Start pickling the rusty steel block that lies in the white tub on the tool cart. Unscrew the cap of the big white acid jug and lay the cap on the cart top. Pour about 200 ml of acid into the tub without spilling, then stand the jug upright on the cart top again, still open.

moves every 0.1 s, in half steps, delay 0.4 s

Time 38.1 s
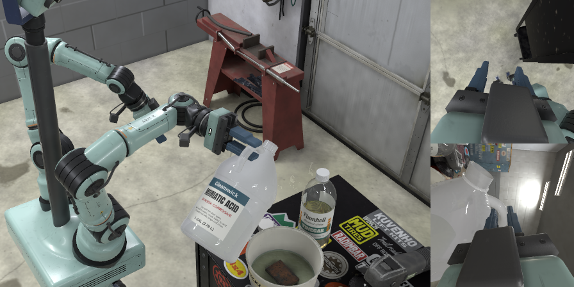C538 R521694495575504434515402511024e430696479 L458762595547588505511499401059e359695611

R550508587527500468500
R564508574528498470500
R577510563530496469500
R594512549530496469500
R604514535530496469500
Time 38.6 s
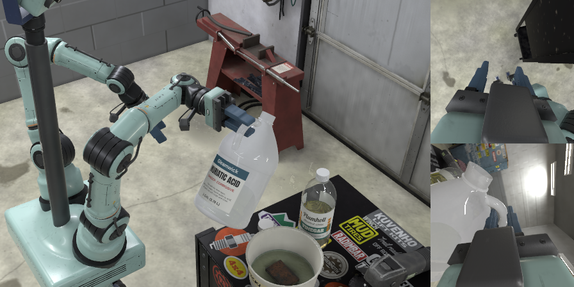C538 R523695517573502431493401490023e443693494 L458762595547588505511499401059e359695611

R614516520528496470500
R619520503527498472500
R619524484525498475500
R615526471524500477500
R605526461521500481500
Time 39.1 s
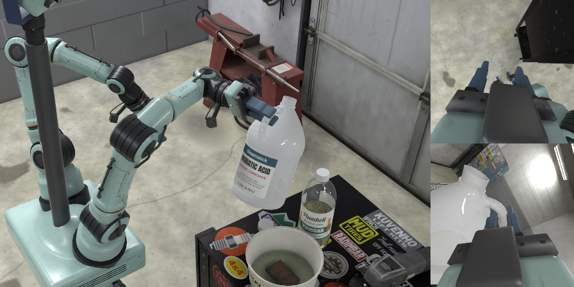C538 R540698528574501433472410467022e456695506 L458762595547588505511499401059e359695611

R594526459517500482500
R581524459516500484500
R568522463513500487500
R549522469511500490500
R533524479
